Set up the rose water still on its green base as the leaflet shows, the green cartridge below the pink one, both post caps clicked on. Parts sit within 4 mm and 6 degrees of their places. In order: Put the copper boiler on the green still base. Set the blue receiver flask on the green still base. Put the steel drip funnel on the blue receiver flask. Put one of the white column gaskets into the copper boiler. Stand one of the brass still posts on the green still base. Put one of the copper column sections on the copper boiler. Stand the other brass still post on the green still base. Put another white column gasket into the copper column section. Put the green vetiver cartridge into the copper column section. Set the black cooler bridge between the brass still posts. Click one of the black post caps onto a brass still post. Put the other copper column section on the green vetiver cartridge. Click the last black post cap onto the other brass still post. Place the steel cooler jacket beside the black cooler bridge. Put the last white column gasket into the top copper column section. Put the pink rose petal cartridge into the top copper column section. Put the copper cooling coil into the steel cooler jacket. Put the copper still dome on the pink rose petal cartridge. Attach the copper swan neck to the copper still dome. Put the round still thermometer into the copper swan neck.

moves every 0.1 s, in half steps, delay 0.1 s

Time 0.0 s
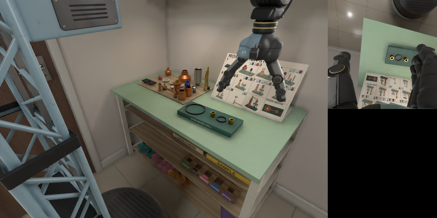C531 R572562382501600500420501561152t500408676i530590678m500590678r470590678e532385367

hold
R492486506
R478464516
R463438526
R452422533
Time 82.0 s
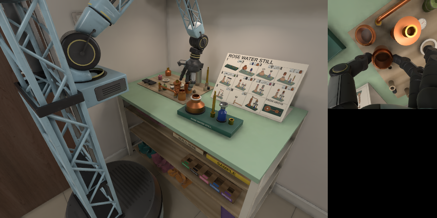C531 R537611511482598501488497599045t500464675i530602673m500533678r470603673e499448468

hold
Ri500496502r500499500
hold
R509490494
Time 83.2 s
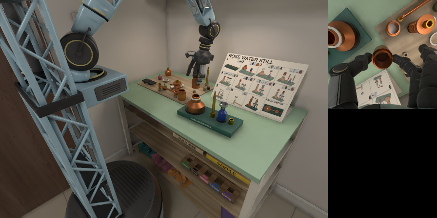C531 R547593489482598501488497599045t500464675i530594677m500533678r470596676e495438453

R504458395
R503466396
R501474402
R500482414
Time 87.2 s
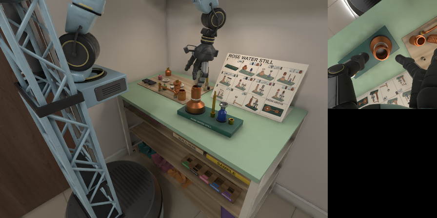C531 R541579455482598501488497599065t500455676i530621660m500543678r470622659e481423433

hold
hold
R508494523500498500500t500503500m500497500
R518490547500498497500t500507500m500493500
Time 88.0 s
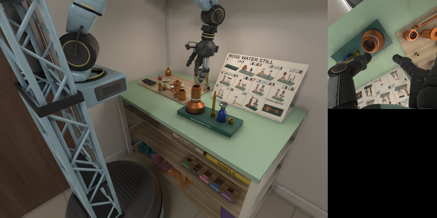C531 R545578467487599502486496599048t500463676i530624657m500534678r470621660e481424438

R535510606505494476500t500501500m500498500
R535512606506494477500t500504499i500496503m500493498r500501499
R536512604506496477500t500502500i500501500m500498500r500503497
R536514604506494477500t500505500m500496500
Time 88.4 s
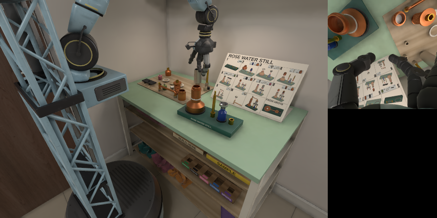C531 R553579489501600504482496598032t500470676i530624658m500526678r470621660e482427447

R536512604507494476500m500499501
R534512603507494476500t500501500i500500501m500497500
R536508604507494476500t500504499i500494505m500492498r500500499
R535506606506494475500t500500501i500499500m500499500r500504496
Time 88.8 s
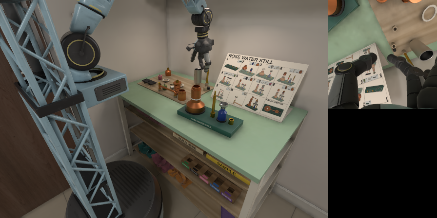C531 R560582510515598509478495597024t500475676i530625657m500522678r470621661e483431458

R536496604507494476500t500501500i500501499m500502500r500503497
R534488603507494476500i500503497m500504501r500503497
R534476593508496479500i500503497r500503497
R528472584506496482500i500505496r500503497
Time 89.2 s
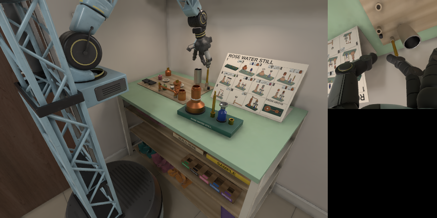C531 R568581531530594514473495596022t500475676i530620661m500521678r470618663e481435471

R525470567505498486500i500505496r500504497
R519476553503498492500
R511486530i500505496
Rr500505496
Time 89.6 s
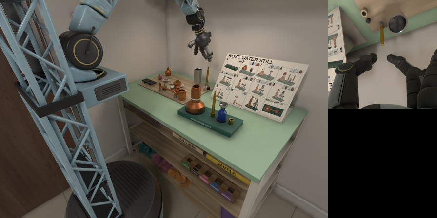C531 R573576546538591517471494595022t500476676i530622659m500522678r470618663e478438479

Rr500505495
Rr500504496
hold
R506510499
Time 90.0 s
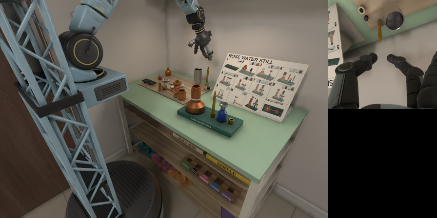C531 R573575547538591517470494595022t500476676i530624658m500522678r470623658e478438480

R511532498501502498500
R513552499
R507560500
R501558498
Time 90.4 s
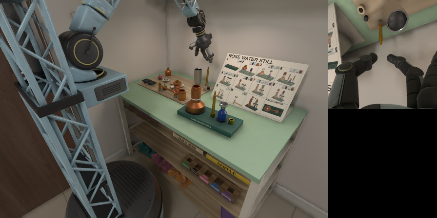C531 R575581547539591517471494596022t500476676i530624658m500522678r470625657e480441482

R500558497
R500558500
R500556500
R500548500
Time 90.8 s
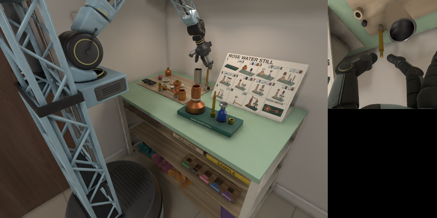C531 R575592547539591517471494596022t500476676i530624658m500522678r470625657e484447487

R500536497
R500522500
R500510500
hold
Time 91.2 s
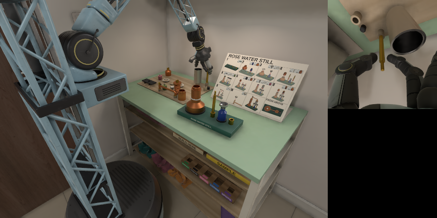C531 R575600547539591517471494596022t500476676i530624658m500522678r470625657e486452490

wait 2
Rt500503500m500497500
Rt500504500m500496500
Rt500504500m500496500
Rt500504500m500496500
